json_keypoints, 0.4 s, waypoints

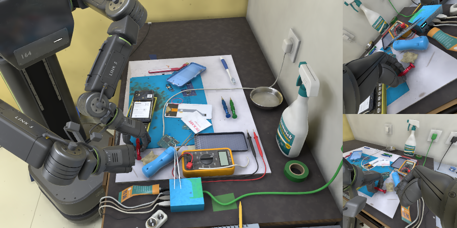R 618 -86 114, -44 37 -81, 64 77 0, 0, tips 18 36 68, 15 37 103, 5 36 63, -8 34 55, -18 32 50. L 556 -1 15, 0 0 -100, -70 -72 0, 10, tips 13 -30 103, 20 -52 105, 5 -53 104, -8 -35 49, -18 -34 44. Camera 1048 -332 707, -51 51 -69, 73 68 -5
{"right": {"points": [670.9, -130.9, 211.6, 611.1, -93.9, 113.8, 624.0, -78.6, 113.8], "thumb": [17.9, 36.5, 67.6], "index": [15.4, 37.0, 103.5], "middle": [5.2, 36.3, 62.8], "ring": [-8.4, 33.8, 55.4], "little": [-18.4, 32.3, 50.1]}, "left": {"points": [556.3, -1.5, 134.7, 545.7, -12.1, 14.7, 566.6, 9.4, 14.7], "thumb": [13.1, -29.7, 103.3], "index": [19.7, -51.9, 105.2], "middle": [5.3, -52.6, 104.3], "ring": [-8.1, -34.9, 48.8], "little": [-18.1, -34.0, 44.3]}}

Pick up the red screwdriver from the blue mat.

{"right": {"points": [670.8, -130.7, 211.5, 611.1, -93.7, 113.7, 624.0, -78.4, 113.7], "thumb": [17.9, 37.0, 67.3], "index": [15.1, 38.5, 103.6], "middle": [5.2, 36.3, 62.7], "ring": [-8.3, 33.8, 55.3]}, "left": {"points": [556.4, -1.4, 146.1, 549.2, -8.2, 26.1, 563.2, 6.2, 26.1], "thumb": [14.2, -35.6, 101.8], "index": [18.9, -47.9, 104.0], "middle": [5.2, -49.6, 103.5], "ring": [-8.6, -35.5, 48.3], "little": [-18.1, -35.0, 43.9]}}
